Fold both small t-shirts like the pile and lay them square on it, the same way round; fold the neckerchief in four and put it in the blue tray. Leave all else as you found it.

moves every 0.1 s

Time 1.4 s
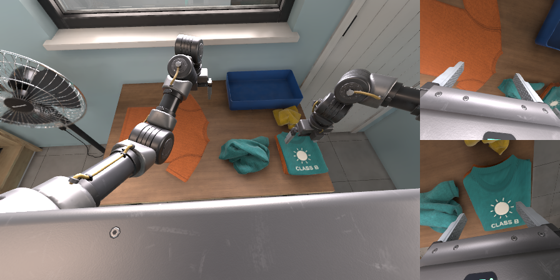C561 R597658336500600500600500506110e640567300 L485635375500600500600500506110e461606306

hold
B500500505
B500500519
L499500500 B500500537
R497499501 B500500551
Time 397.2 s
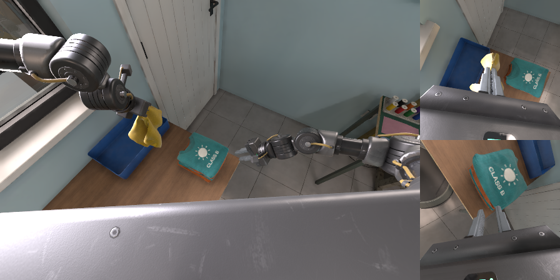C561 R534676326439577517447444564026e630598293 L441619349500585552593519469002e384540314

R509491481489514499500 L500500500
R509492482489514499500
R509493482489514499500
R509494481488514498504
R510495481488515498500
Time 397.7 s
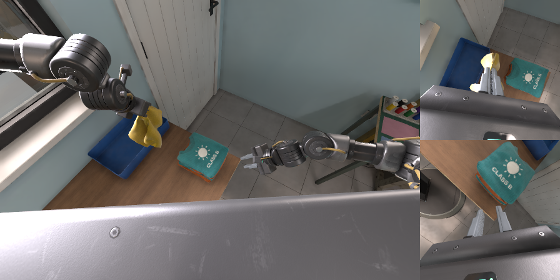C561 R539672317445582516465460585030e635595289 L441619349500585552593519469002e385540314

R509496482489515498503
R509497481489514499500
R509496482489514499500
R508497483490513499500
R507498486491511499500
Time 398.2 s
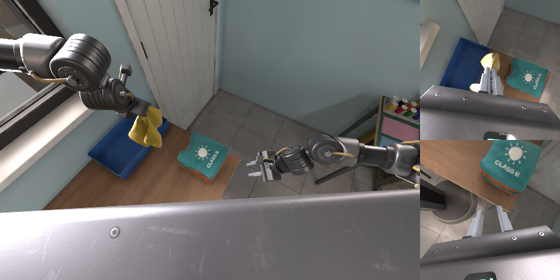C561 R543670308450586513487478597031e638594286 L441619349500585552593519469002e385540314

R505499489493508499500
R503500493496505499500
hold
R501500499
hold
hold
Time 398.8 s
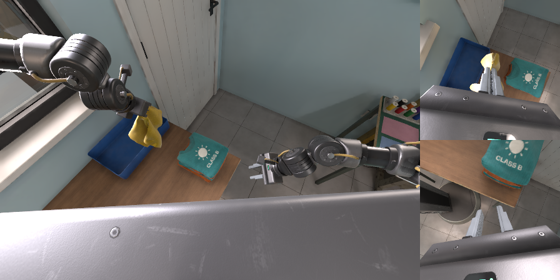C561 R545670306452587512493483598031e638593286 L441619349500585552593519469002e385540314

hold
B500500502
B500500509
B500500519
R499500500 B500500529
R498500500 L498500499 B500500537
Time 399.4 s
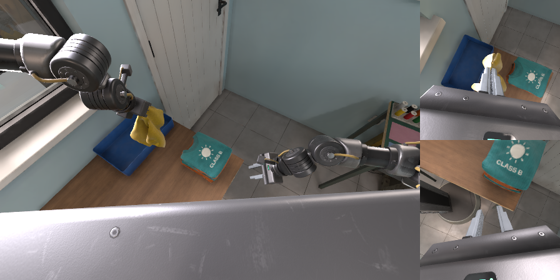C561 R544670306452587512493482598031e638593286 L441619349500585552593519469002e384539314

B500500546
B500500554
L499500500 B500500561
B500500567
R499500500 L499500499 B500500572
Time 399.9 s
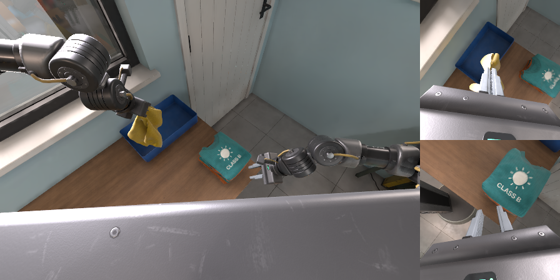C561 R544670306452587512493483598031e638593286 L441619349500585552593519469002e384540314

Re499497504 B500500575
B500500579
B500500579
B500500579
B500500577
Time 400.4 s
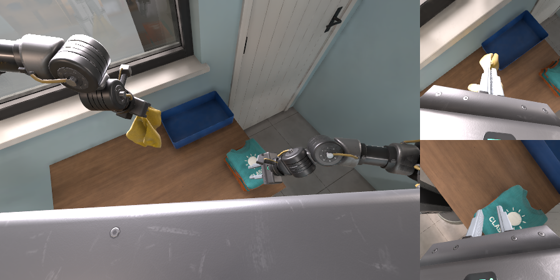C561 R544670306452587512493483598031e638593287 L441619349500585552593519469002e384540314

B500500576
B500500573
B500500568
B500500561
B500500554
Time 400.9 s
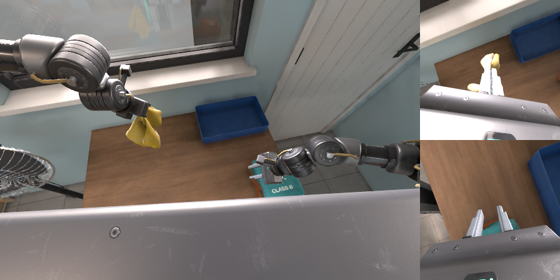C561 R544670306452587512493483598031e638593287 L441619349501585552593519469002e384540314

B500500547
L501499500 B500500539
B500500530
B500500520
R501500500 L501500501 B500500510
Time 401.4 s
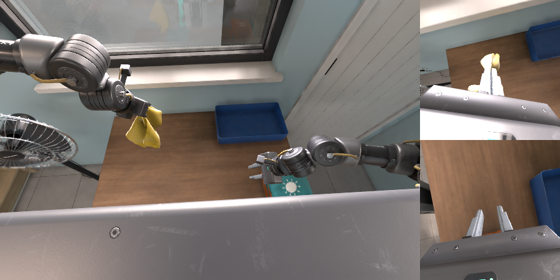C561 R544670306452587512493483598031e638593287 L441619349501585552593519469002e384540314

R502500499 L502500501
hold
hold
hold
hold
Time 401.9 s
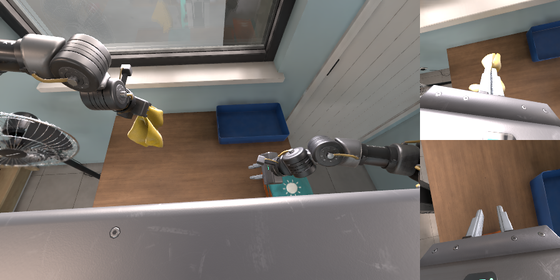C561 R544670305452587512493482598031e638592287 L441619349500585552593519469002e384540314

hold
hold
hold
hold
hold
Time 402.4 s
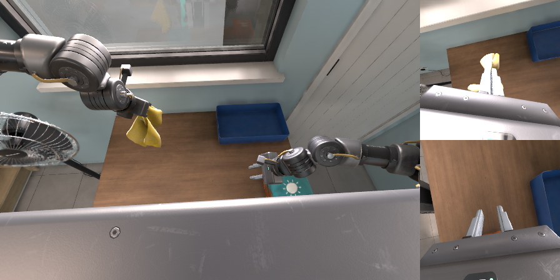C561 R544670305452587512493483598031e638592286 L441619349500585552593519469002e384540314

hold
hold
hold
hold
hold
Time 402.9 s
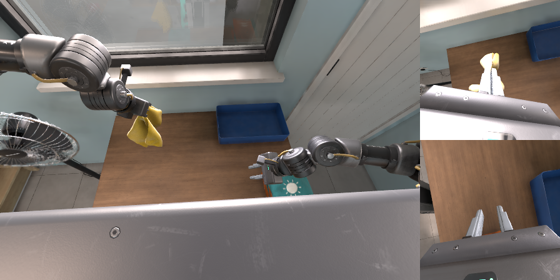C561 R544670305452587512493483598031e638592286 L441619349500585552593519469002e385540314

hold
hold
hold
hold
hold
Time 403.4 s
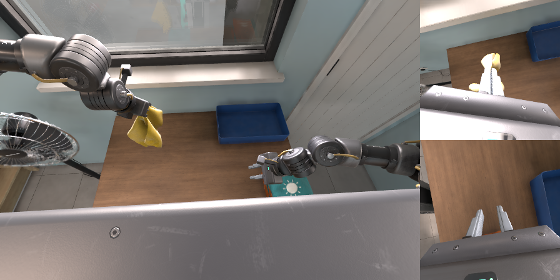C561 R544670305452587512493483598031e638592286 L441619349500585552593519469002e385540314

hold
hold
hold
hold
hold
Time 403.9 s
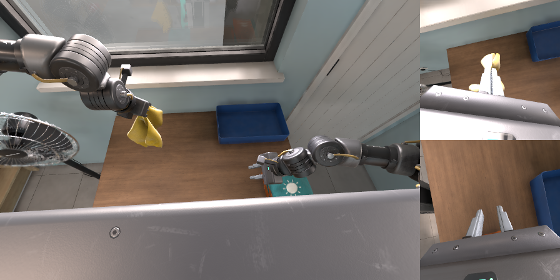C561 R544670305452587512493483598031e638592287 L441619349500585552593519469002e385540314

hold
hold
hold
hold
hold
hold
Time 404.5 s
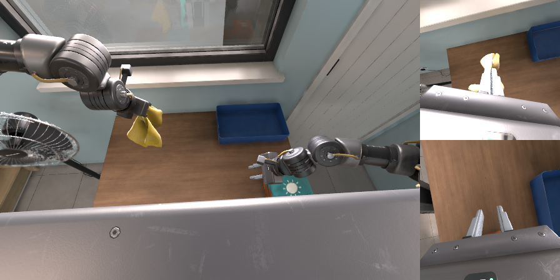C561 R544670305452587512493483598031e638592287 L441619349500585552593519469002e385540314

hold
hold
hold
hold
L502502498
L504505496499500499500e502497501
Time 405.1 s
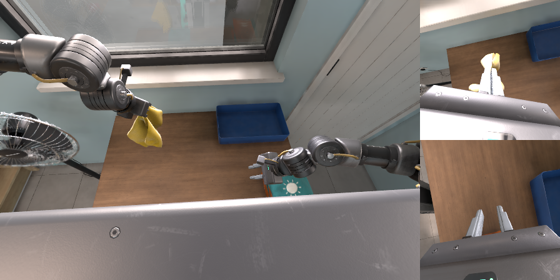C561 R544670305452587512493482598031e638592287 L442619349500585552593519469002e385540314

L507510492497501499500e507494504
L510514488496501498500e509494505
L514519484495502497500e512497507
L517523480494502497500e511508507
L519524478493502497500e512516508
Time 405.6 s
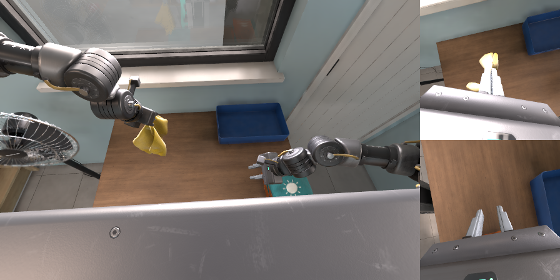C561 R544670305452587512493483598031e638592286 L447626344504588547593514466002e390539317

L520524477492502496500e510519508
L521523477492503496500e510517506
L522522476493503496500e510521506
L522522475493503496500e509526504
L522521476492502496500e509526503
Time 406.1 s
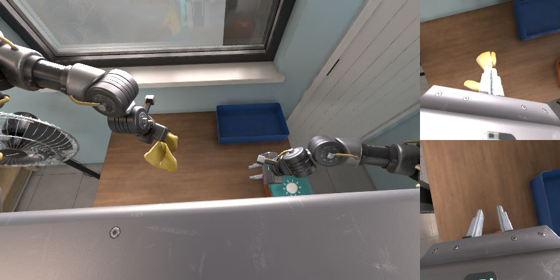C561 R544670306452587512493482598031e638592286 L458639331512593534592503461002e395549320

L522521476492502496500
L522519475492503496500
L523518474492503496500
L524517474493502496500
L524515474494502497500
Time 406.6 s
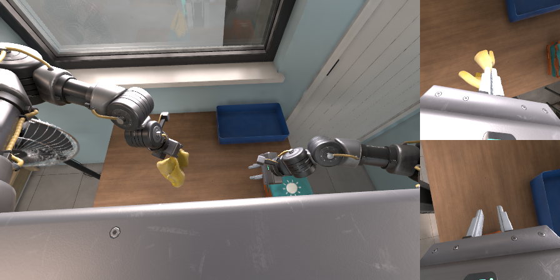C561 R544671305452587512493483598031e638593286 L470649318520596521590491458002e402561322

L524514473495502497500
L524513473495502497500
L523511474496501498500
L520509477496501498500e524510504
L517507481497501498500e519508503
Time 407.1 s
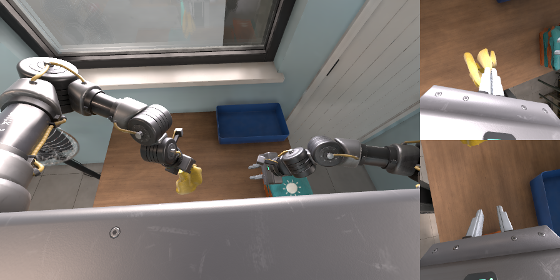C561 R544670305452587512493483598031e638593286 L482655306524596513588484456002e413570324

L512504487498501499500e514508501
L508502491498501499500e508505500
L503501496e503502499
hold
hold
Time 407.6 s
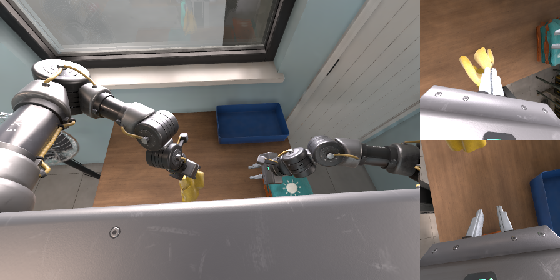C561 R544670306452587512493482598031e638592287 L485656302525596510588482456002e417572325

hold
hold
hold
hold
hold
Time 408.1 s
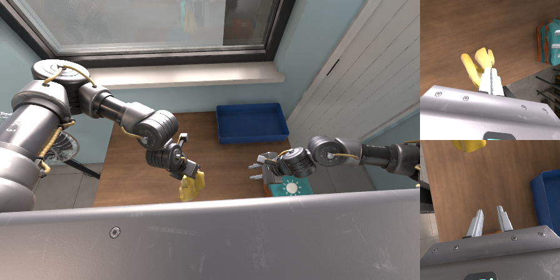C561 R544670305452587512493483598031e638592286 L485656302525596510588481456002e417572325

hold
hold
hold
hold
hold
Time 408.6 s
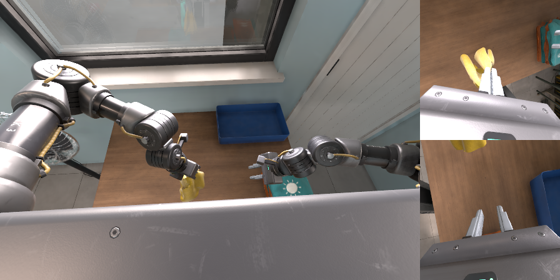C561 R544670305452587512493483598031e638592286 L485656302525596510588481456002e416572325

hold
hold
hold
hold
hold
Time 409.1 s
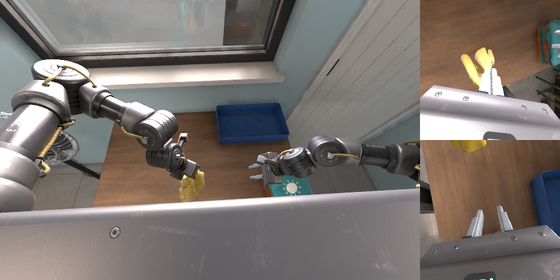C561 R544670305452587512493483598031e638592286 L485656302525596510588481456002e417572325

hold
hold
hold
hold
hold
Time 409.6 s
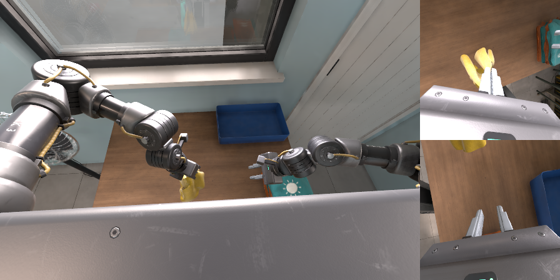C561 R544670305452587512493483598031e638592286 L485656302525596510588481456002e417572325

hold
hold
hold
L500500500
L500502501
L500505502
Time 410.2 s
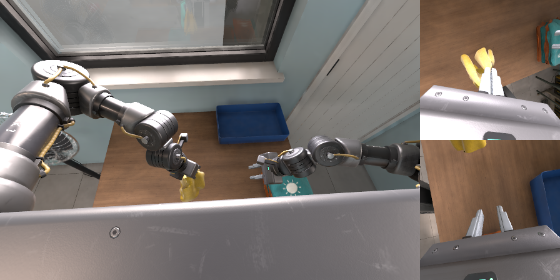C561 R544670306452587512493482598031e638592287 L485657302526596510588481456002e416572324

L500509505
L500513509
L501518513
L501521516500501500500
L501522519500503499500
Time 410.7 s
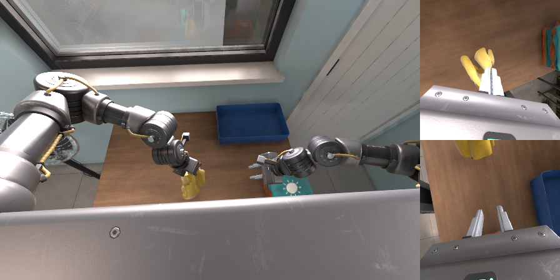C561 R544670305452587512493482598031e638592286 L486665308525596509587482455002e413578322

L501522522500504499500
L501522523500505499500
L501521523500505499500
L501521523499505499500e500507497
L501522523499505499500e503506498
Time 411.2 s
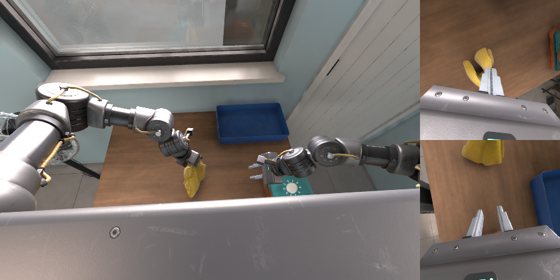C561 R544670306452587512493482598031e638592287 L486677319527596506583480448002e411583319

L501523522499505499500e505506499
L501522522500504499500
L501522522500504499500
L501522522500504499500
L501523521499504499500
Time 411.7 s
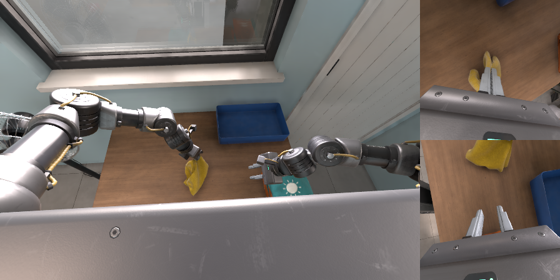C561 R544670305452587512493482598031e638592287 L487688331529596502578478442002e415587318

L501523521499504499500
L501523521500504499500
L501523521500504499500
L501522521500504499500
L501521519500504500500
